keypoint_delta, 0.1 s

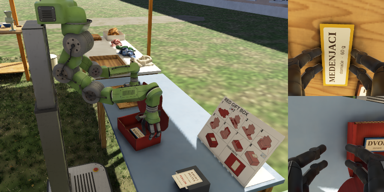R 58 723 996, 0 100 0, -49 0 87, 36, tips 18 -26 146, 18 26 147, -18 26 147, -18 -26 146. L -54 826 1620, 0 100 0, -47 0 88, 54, tips 18 35 146, 18 -35 146, -18 -35 146, -18 35 146. Base. Camera 848, 1 45 90, 100 -3 0

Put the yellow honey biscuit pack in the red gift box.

R500500500503500497499500504t500500500i500500500m500500499r500500500 L500501500507499486493499515t500485497i500521495m500521495r500479495 B500500500
